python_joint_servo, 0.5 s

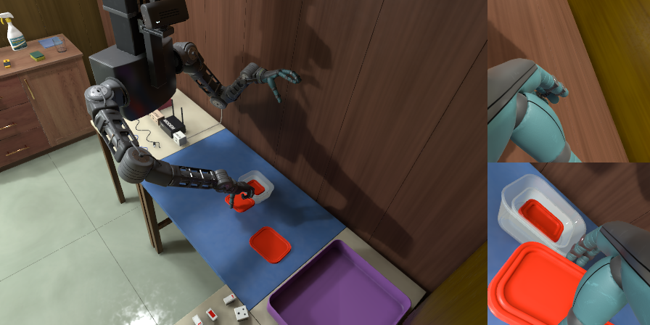R joints 79 27 -114 81 91 -22 -22, 567 -33 105, 13 -3 -99, 31 95 2, 95, tips 15 -9 124, 24 101 125, 7 102 125, -10 41 62. L joints 18 25 0 130 16 -41 28, 590 242 557, 88 -28 -38, -43 -10 -90, 96, tips 15 12 123, 21 -106 124, 4 -106 125, -13 -107 122. Torso joints 449. Base. Camera 1040 -880 1312, -35 62 -70, 84 54 6
right.servo_j([1.383, 0.477, -1.985, 1.418, 1.588, -0.383, -0.390])
right.gripper.move(0.095)
right.move_thumb(0.015, -0.009, 0.124)
right.move_index(0.024, 0.101, 0.125)
right.move_middle(0.007, 0.102, 0.125)
right.move_ring(-0.010, 0.041, 0.062)
left.servo_j([0.309, 0.437, 0.001, 2.272, 0.273, -0.713, 0.490])
left.gripper.move(0.096)
left.move_thumb(0.015, 0.012, 0.123)
left.move_index(0.021, -0.106, 0.124)
left.move_middle(0.004, -0.106, 0.125)
left.move_ring(-0.013, -0.107, 0.122)
torso.move(0.449)
base.move(0.000, 0.000, 0.000)

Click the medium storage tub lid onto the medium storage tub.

right.servo_j([1.408, 0.182, -2.021, 1.286, 1.269, -0.392, 0.027])
right.gripper.move(0.080)
right.move_thumb(0.016, -0.002, 0.125)
right.move_index(0.024, 0.096, 0.126)
right.move_middle(0.007, 0.101, 0.125)
left.servo_j([0.301, 0.436, 0.002, 2.272, 0.273, -0.706, 0.489])
torso.move(0.452)
